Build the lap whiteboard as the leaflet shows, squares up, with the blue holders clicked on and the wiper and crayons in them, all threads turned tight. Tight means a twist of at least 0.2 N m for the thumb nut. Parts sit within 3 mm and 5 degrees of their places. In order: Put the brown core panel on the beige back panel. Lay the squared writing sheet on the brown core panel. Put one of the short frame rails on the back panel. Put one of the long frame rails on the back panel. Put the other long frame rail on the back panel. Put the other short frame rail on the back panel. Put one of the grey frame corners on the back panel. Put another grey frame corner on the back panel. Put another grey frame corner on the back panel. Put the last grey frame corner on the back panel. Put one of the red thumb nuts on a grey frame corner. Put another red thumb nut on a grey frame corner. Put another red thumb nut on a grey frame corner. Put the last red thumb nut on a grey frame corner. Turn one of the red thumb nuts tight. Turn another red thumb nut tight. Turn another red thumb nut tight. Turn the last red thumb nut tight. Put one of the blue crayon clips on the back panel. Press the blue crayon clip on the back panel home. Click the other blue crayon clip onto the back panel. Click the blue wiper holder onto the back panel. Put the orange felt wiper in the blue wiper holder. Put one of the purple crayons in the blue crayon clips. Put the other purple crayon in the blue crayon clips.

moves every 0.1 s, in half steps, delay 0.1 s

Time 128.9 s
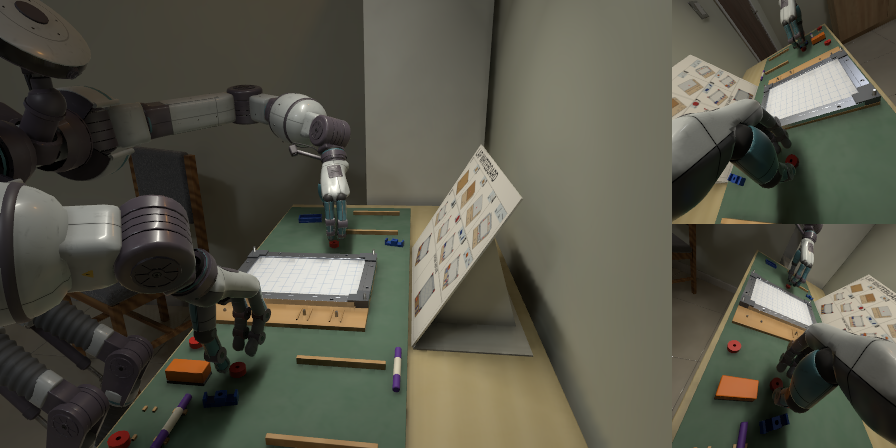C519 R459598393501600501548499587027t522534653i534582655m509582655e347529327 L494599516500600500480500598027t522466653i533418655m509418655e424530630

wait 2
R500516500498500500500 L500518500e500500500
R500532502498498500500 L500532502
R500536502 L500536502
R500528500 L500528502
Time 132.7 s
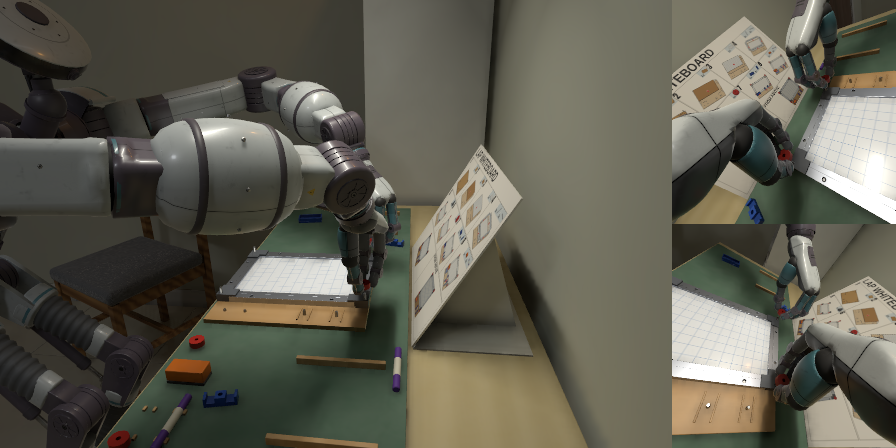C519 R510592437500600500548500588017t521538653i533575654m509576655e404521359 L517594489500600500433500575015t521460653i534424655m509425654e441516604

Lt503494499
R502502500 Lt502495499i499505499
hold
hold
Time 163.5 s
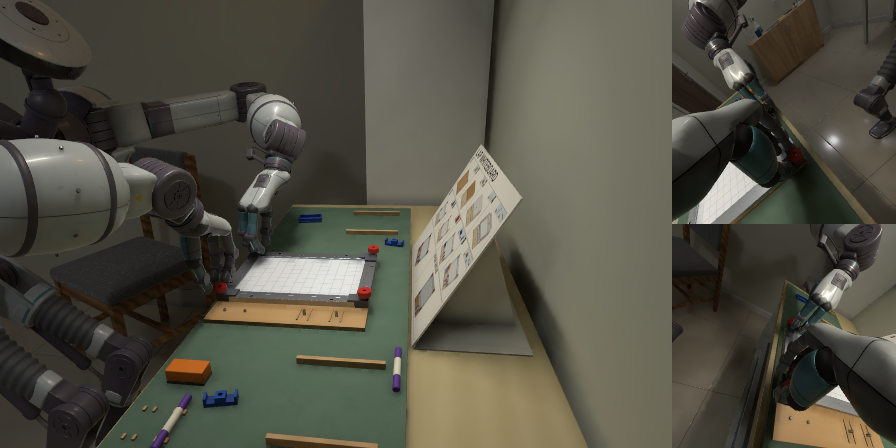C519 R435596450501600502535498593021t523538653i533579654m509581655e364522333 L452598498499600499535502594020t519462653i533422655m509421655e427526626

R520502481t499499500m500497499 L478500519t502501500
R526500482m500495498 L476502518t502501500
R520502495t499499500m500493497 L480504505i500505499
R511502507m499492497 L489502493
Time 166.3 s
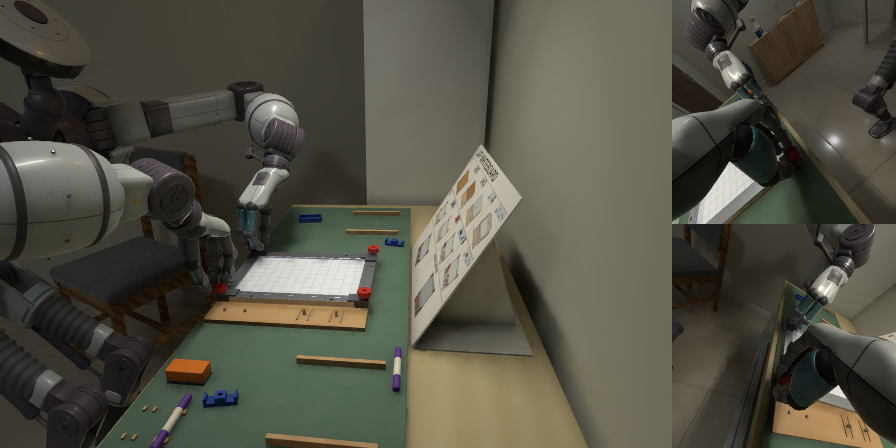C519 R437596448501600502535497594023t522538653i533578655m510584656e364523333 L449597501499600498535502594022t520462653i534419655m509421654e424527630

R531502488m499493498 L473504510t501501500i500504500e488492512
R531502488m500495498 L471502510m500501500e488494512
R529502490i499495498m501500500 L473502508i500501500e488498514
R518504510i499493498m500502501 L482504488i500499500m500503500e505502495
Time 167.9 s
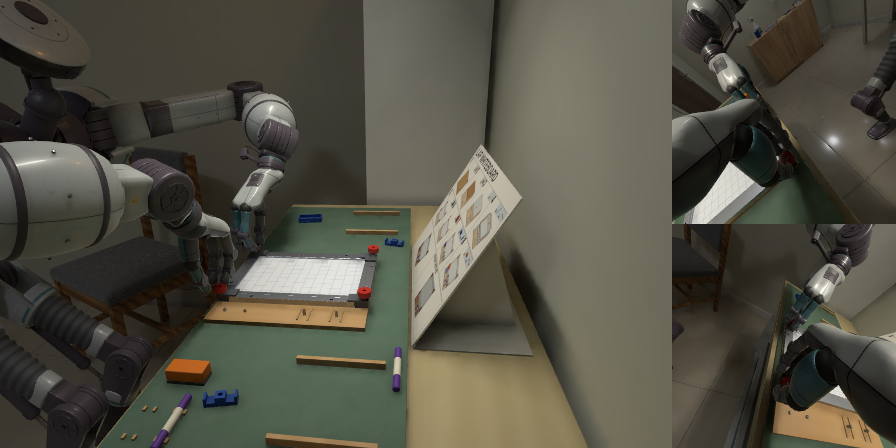C519 R437596448501600502535498594023t522538653i533579654m509584656e363523333 L447598500499600498535502594021t519462653i534421655m509421654e425527629

R531502490m500493498
R531502490t499500500m500495498e515494508 Lt502500501
R531504490i499496500m499500500
R521504507i499495499m500502500 Lt503500500
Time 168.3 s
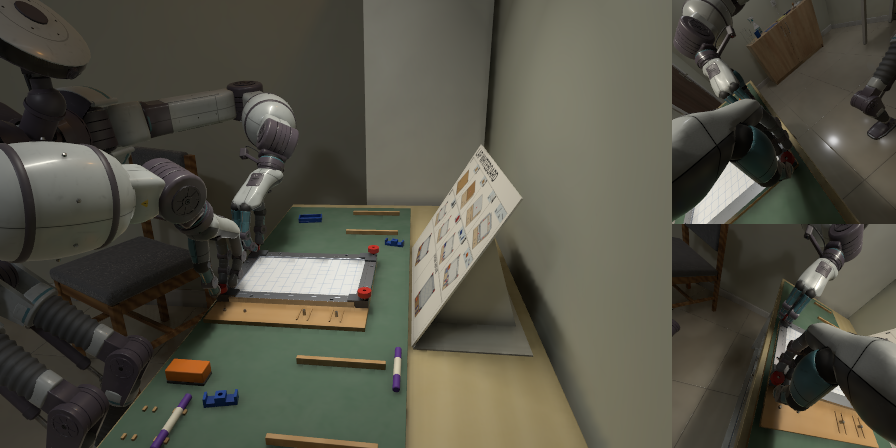C519 R443596446501600503535497594022t522537653i535583655m509577654e366523334 L447598500499600498535502594021t519462653i534421655m509421654e425526629

R502504528i499495499m500502501
R484500531i499497499
R472498516i500500501
R474498500t502501500 Lt501500500
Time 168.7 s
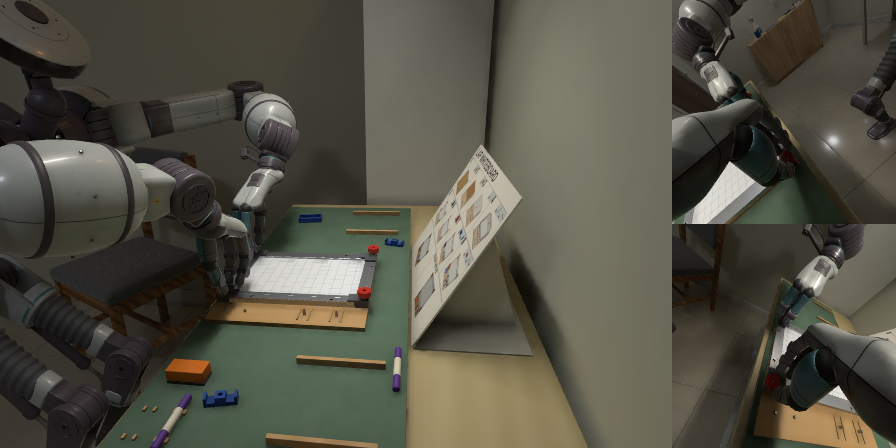C519 R443597450501600502535498593022t518535653i533577654m509579654e368522335 L447598500499600499535502594021t521463653i534421655m509421654e425527629

R482500488t506502500i501501500
R492502489t505503500
Rt503502500i500501500
R500500500t500501500
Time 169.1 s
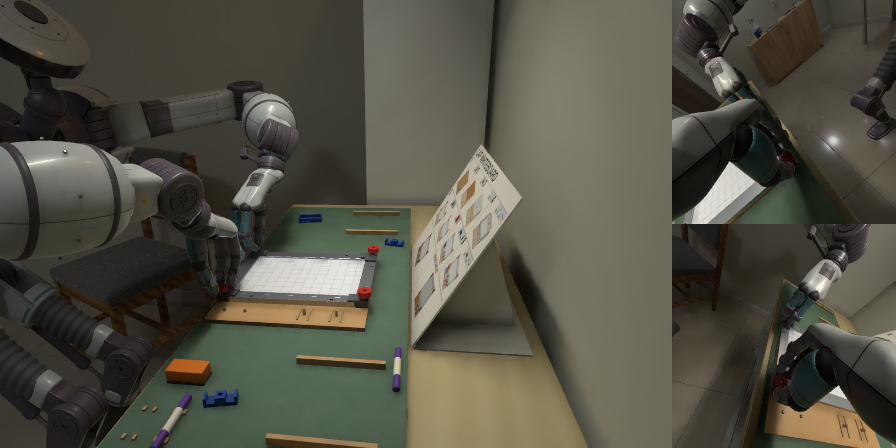C519 R440597448501600502535498593021t522537653i534578654m509579655e366523334 L447598500499600498535502594022t522463653i534421655m509421654e425527629

Rt499500500
R500498500500496500500t499498500i500501500m500502500e500494500 L500500500500496500500t501502500i500498500m500498500
R502496498504474499500i500502500e513504504 L500496502498476500500
R502494498506452499500t500498500 L501494504496454501500t500502500
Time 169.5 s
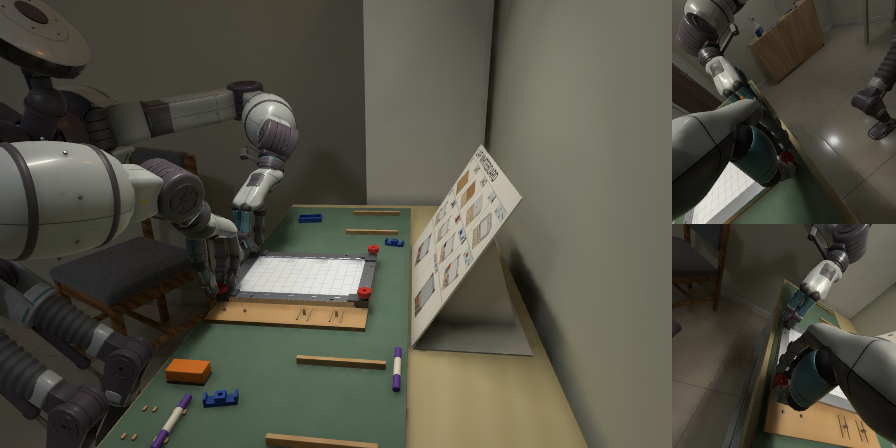C519 R440596448501600503529497596023t522536653i534580655m509580655e366523334 L447598499499600498529502596024t522464653i534420655m509420654e424526630

R500498500504456499500 L501494506496440501500t499501500
R500506500502470500500t500499500 L498498502498438500500e466472531
R500510500500480500500 L496500501498438500500
R502508498500488500500 L496500499500440498500
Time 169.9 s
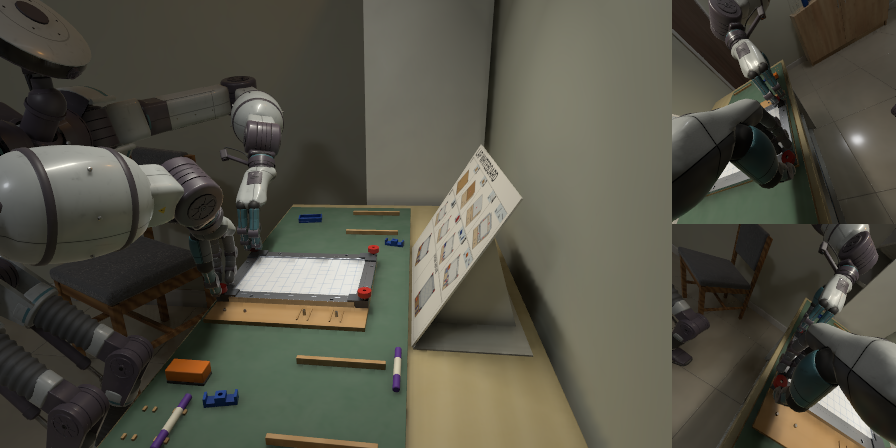C519 R440597448501600505505495600025t522535653i534581655m509581655e370526335 L447597500500600497487503599026t522465653i534419655m509419654e417521636

R500506500498494502500e506502501 L498500500500440498500e488512514
Re507496503 L498498500500440498500e495542509
R500502500500498500500 L498500500500436498500e505566503
R502500500 L498500500500428498500e517576492
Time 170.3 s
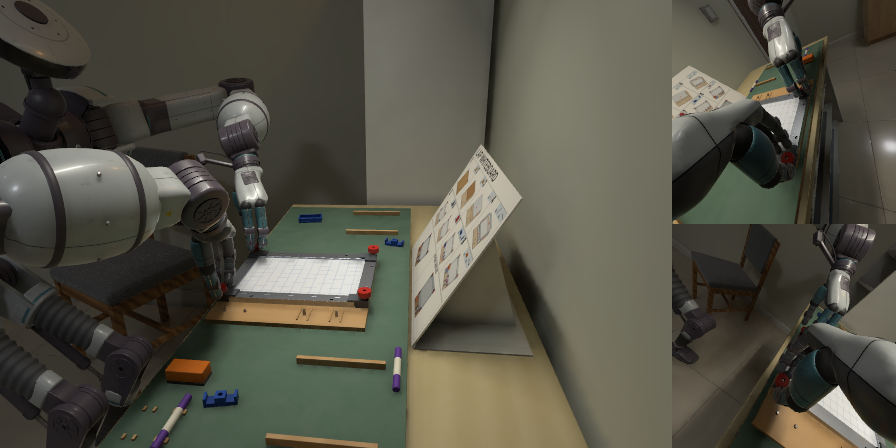C519 R440598448501600505502495600025t521535653i534581655m509581655e371526336 L446597500501600497447503585026t522465653i534419655m509419654e417528637

L500502498500426498500e531566473
L502508498500442498500
L502510498499464496500
L500510500502482498500
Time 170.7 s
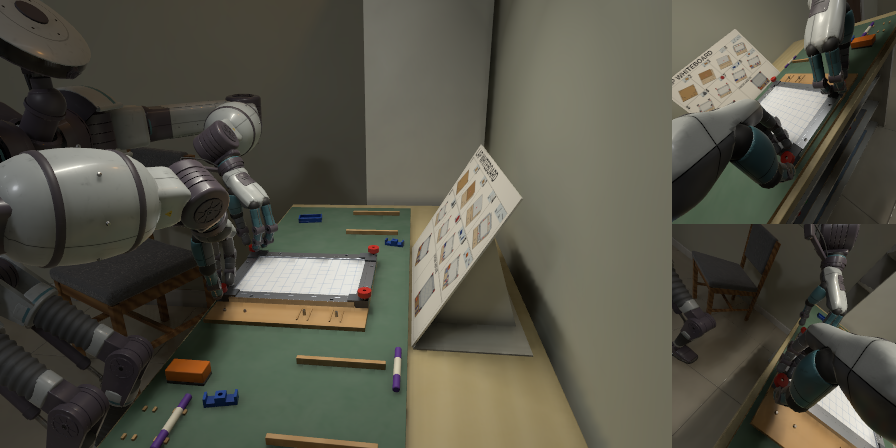C519 R440598448501600505501495600025t521535653i534581655m509581655e371526336 L446598500502600497418504557026t522465653i534419655m509419654e421537633

L500506500
hold
hold
hold
R498500500500516500500t500502500i500497500m500498500 L500500500500514500500t500498500i500503500m500502500
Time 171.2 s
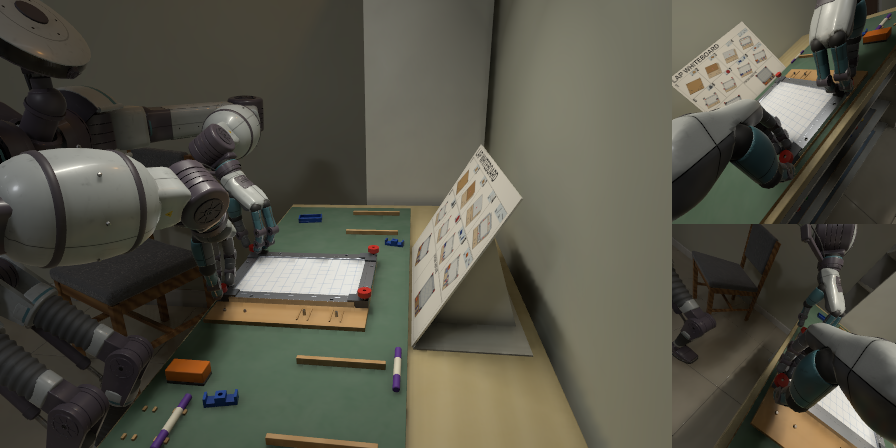C519 R440598448501600505501495600025t521535653i534581655m509581655e371526336 L447599500503600498416504554026t522465653i534419655m509419654e423538632

R498500500500532500500t500505500i500494500m500495500 L500500502500530500500t500495500i500506500m500505500
R496498501500538500500i500494500m500495500 L500500502500538500500
R498498500500538500500t500504500i500499499m500495500e474482490 L500500502500538500500t500495500i500506500m500505500e477492523
R498500498500538500500t500500499i500497499m500499500 L500500502498538500500t500501500i500501499m500502500
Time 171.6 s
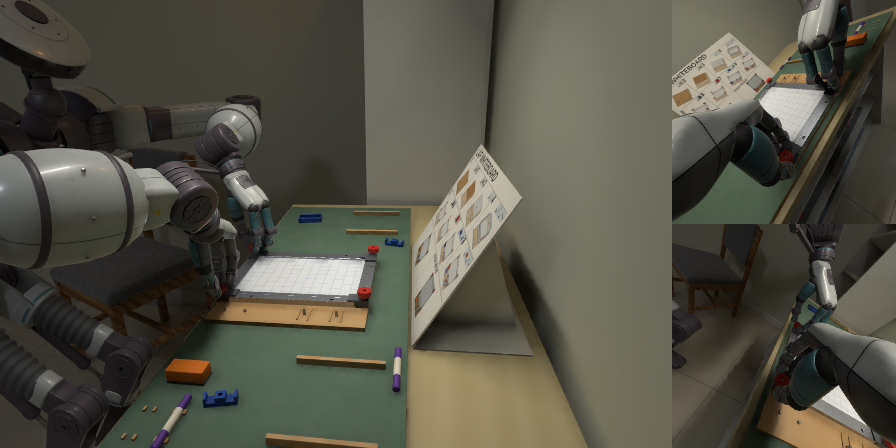C519 R440597448501600504522495597018t521538653i534578656m509577655e366524334 L446599500503600498429503570018t522462653i534423655m509423655e419537636

R498500498500540500500t502513496i499491497m499493497 L500500502498540500500t501487496i499508497m499506497
R498500498500540500500t504527490i497483495m499487493 L500500502500540502500t502473490i497514495m499512494
R500500500500538498500t505536485i496479492m499481490 L500500502500540502500t503463485i496520493m499517492e491484509
R498500500500538498500i496481493m499482491 L502498500498538502500
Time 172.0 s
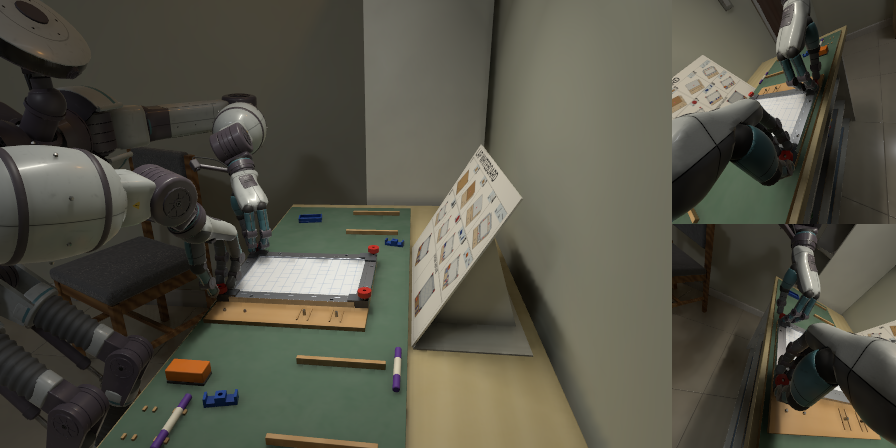C519 R439598448502600504548495588015t519540652i534576655m509576654e362522332 L447599500502600497451503587013t523459652i534425655m509425654e416535638

R498498500500540498500t508535486e490492497 L502498500498538500500
R500498500500540500500t508531488i497484494m498483492 L502500500500538500500
R500498500500538500500t509530488 L502500500500540500500t503466485m499516492
R500500500500538500500t509526491i498487496m499486494 L502500500500540502500i497520492
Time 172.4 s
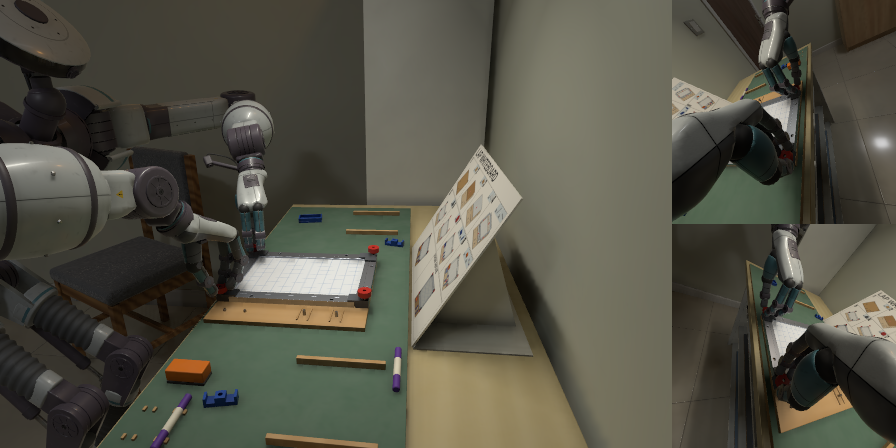C519 R439598449503600504570495571014t517541652i534574654m509576654e361522332 L447599500501600496476504597013t522458653i534425655m509425654e416534638

R500498500500540498500t510528490i497486495m500485493e509504505 L502500500500538502500
R500498500498540498500t511530489i497485495m500485493 L502500500500538502500
R500500500498540500500t511533487i496484494m499483492 L502500500500540500500
R500500502500540500500t512534485i496483493m499482491 L500500500500540500500
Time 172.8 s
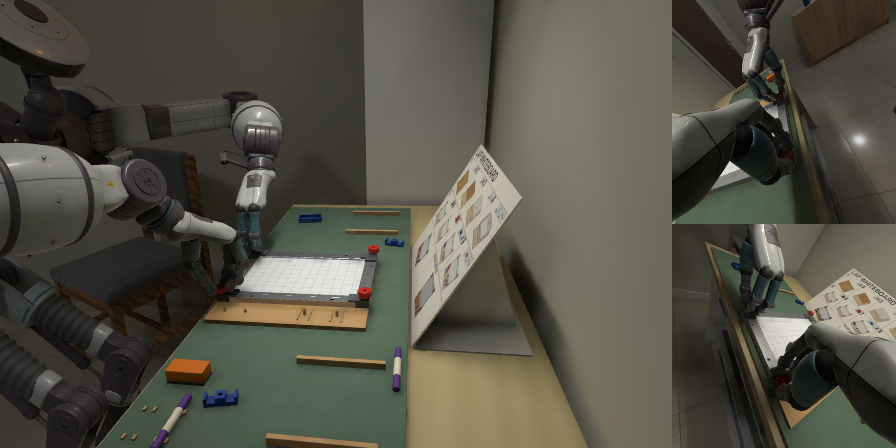C519 R439598449503600503587496550012t517542652i535573654m509576654e364523333 L447599500500600496504504600012t522458652i535425655m509425654e419536635

R500498502500540498500t512534486e528498512 L500498500500538500500e521504479
R500500500500538498500 L502498500500538502500
R500498500498538500500 L502498500502540502500
R502500502498538502500 L500498500502540500500
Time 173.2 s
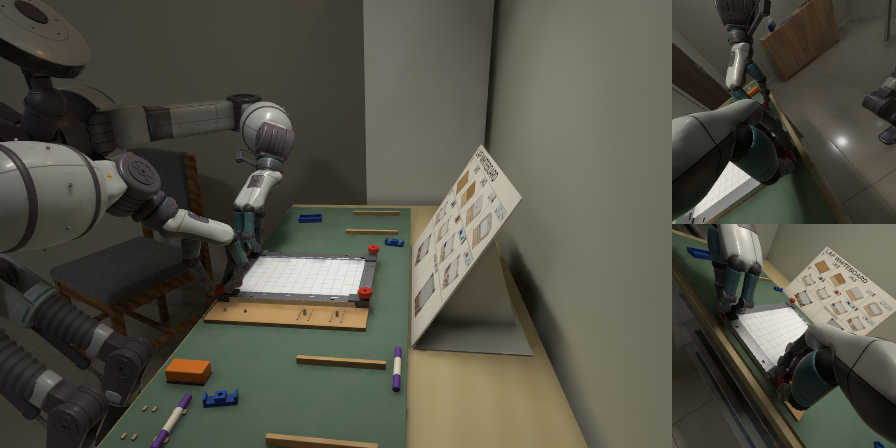C519 R439598449504600502597495525012t517542652i535573654m510576654e370523335 L447599500499600496531504595012t522457652i535425655m509425654e424538631

R504500501500524500500t514533486m498480491 L500500500500536500500
R504500499500510500500 L500500500500522500500
R502498498t516534485
L498498500502502502500
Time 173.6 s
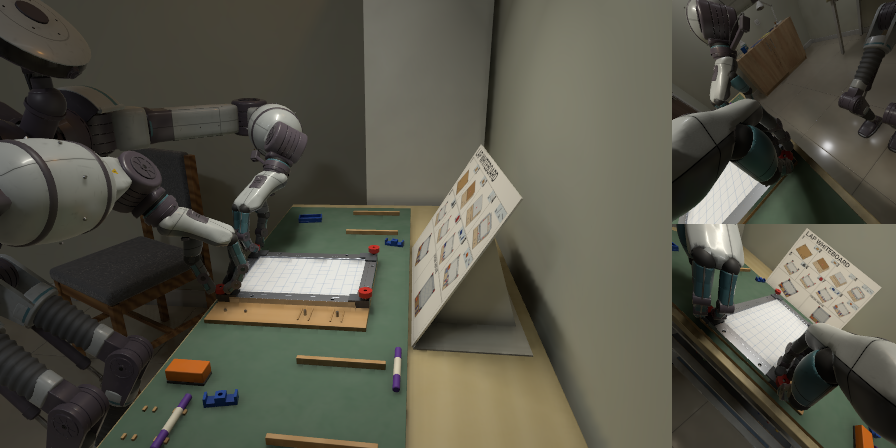C519 R439598449503600501599497511011t516542652i535572654m510576654e373523337 L448599500498600496550504586012t521458652i535426655m509425654e427539627

Le502490500
Rt517534485m498480490e502494502
hold
hold
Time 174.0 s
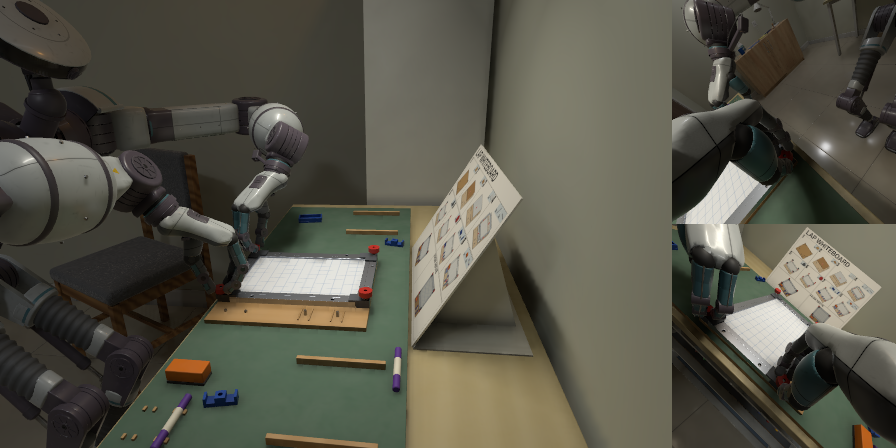C519 R439598449503600501599497511011t517542652i535572654m509576654e373522337 L447599500498600497551504586012t521458652i535426655m509425654e427538627

R500500500500500500500 L500500500500500500500
Rt517534485
hold
hold
hold
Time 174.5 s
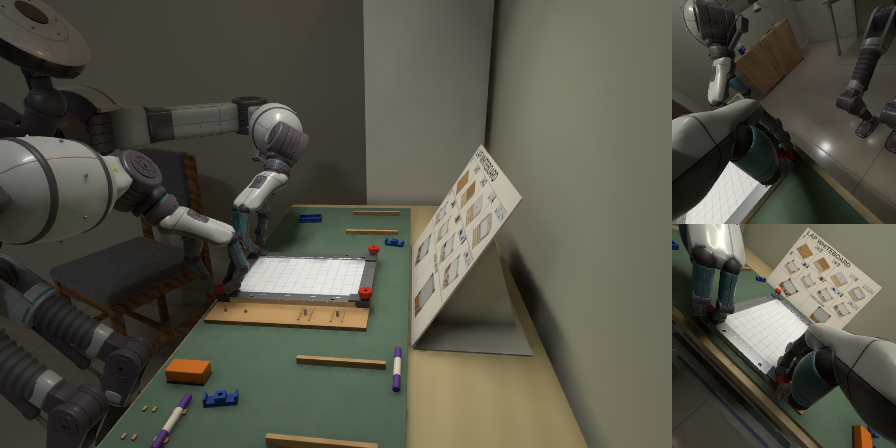C519 R439598449503600501599497512011t518542652i535572654m509576654e373522337 L448599500498600497551504586012t521458652i535426655m509425654e427538627

R500500500500500500500t517534485 L500500500
hold
hold
Lt505467486m499517492
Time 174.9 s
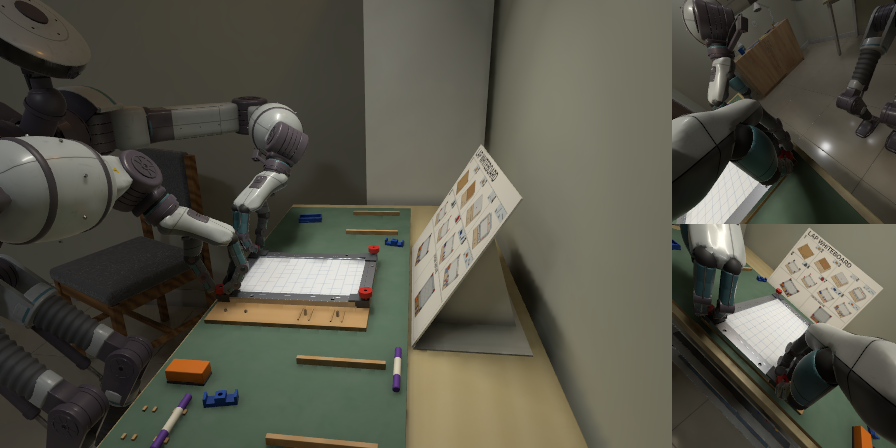C519 R439598449503600501599497513012t521542652i535573654m509576654e373522337 L448599500498600497551504586012t521458652i535426655m509425654e427538627

Rt510523492i497489496m499487494 Lt503478492i497513495m499512495
Rt502505499i499497499m500497499 Lt501495499i499503499m500503499
Rt499500500i500501500m500501500 Lt500501500i500499500m500499500
Rt500499500
Ri500501500 Li500499500m500499500
